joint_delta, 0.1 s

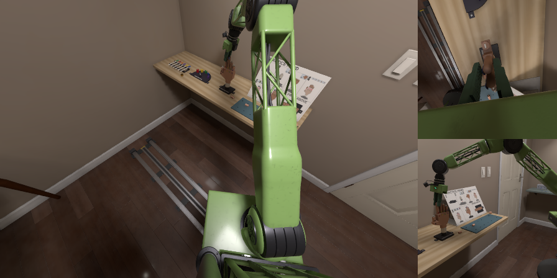R joints -10 49 66 9 57 -49, 1067 202 230, 14 16 -98, 81 -59 2, 24. Torso joints 574. Base. Camera 12 203 725, 57 7 -82, 12 -99 0

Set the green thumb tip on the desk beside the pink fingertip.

R501497501500502500507 B500500500
